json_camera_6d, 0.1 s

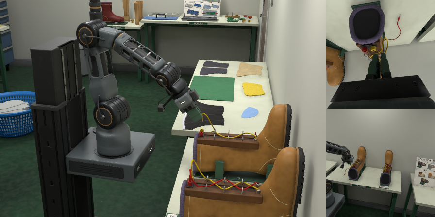R 124 30 1555, 57 79 23, 11 -35 93, 6. Base. Camera 799, 0 -93 -36
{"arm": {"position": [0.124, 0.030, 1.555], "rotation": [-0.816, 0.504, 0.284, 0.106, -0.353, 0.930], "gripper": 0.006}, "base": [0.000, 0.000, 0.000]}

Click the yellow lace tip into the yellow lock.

{"arm": {"position": [0.120, 0.039, 1.540], "rotation": [-0.816, 0.503, 0.286, 0.107, -0.354, 0.929], "gripper": 0.000}, "base": [0.000, 0.000, 0.000]}
